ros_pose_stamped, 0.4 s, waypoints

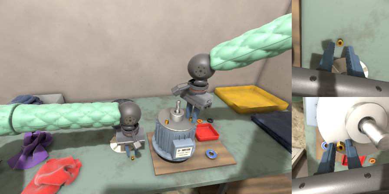R 504 -367 210, 0 0 -100, 99 16 0, 21. L 555 -127 47, 0 0 -100, 22 98 0, 23. Camera 146 -36 567, 81 -31 -50, -36 -93 0
right_pose: {position: {x: 0.5038, y: -0.3673, z: 0.2097}, orientation: {x: 0.649, y: 0.761, z: 0.000, w: 0.002}}
right_gripper: {position: 0.0210}
left_pose: {position: {x: 0.5553, y: -0.1272, z: 0.0475}, orientation: {x: -0.111, y: -0.994, z: 0.000, w: 0.002}}
left_gripper: {position: 0.0230}

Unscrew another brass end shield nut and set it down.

right_pose: {position: {x: 0.5047, y: -0.3671, z: 0.2090}, orientation: {x: 0.659, y: 0.752, z: 0.000, w: 0.000}}
right_gripper: {position: 0.0000}
left_pose: {position: {x: 0.5554, y: -0.1273, z: 0.0470}, orientation: {x: -0.105, y: -0.994, z: 0.001, w: -0.001}}
